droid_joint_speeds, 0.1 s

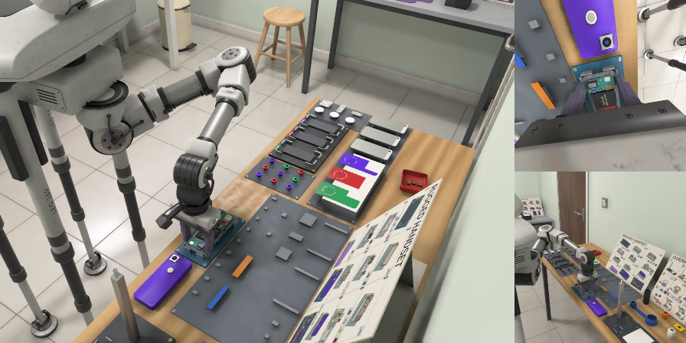R joints -50 107 87 137 76 79 13, 543 -113 33, 0 0 -100, -99 16 0, 55. Torso joints 487. Base. Camera 918 -726 870, -26 71 -65, 93 37 3

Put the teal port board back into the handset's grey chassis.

[0.00, 0.00, -0.02, 0.00, -0.01, 0.01, 0.00, 0.42, 0.001, 0.000, 0.000, 0.00]
